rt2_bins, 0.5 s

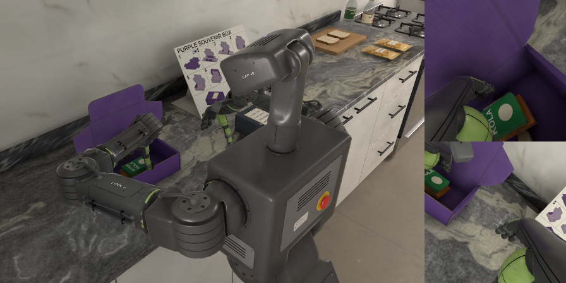R 410 -219 1045, 0 0 -100, 100 -3 0, 96, tips 15 -12 123, 21 106 124, 4 106 125, -12 107 122, -28 104 102. L 560 -4 962, 1 0 -100, -100 3 -1, 96, tips 15 13 123, 21 -106 124, 4 -107 125, -13 -107 122, -28 -104 102. Base. Camera -331 567 1759, 57 -59 -57, -72 -70 0

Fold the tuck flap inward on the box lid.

0 128 130 128 128 128 128 0 128 128 128 128 128 128 128 128 128 128 128 128 128 128 128 123 132 206 129 124 128 0 128 128 128 128 128 128 128 130 129 128 128 128 128 128 128 128 128 128
